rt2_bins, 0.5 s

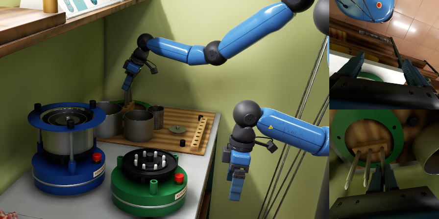R 704 -466 142, 37 -4 -93, 11 99 0, 11. L 282 235 100, 6 0 -100, 0 100 0, 94. Base. Camera 429 1271 719, 5 -93 -36, -100 -8 5

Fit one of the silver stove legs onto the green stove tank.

0 125 136 168 128 128 128 255 128 128 128 128 128 128 0 128 128 128
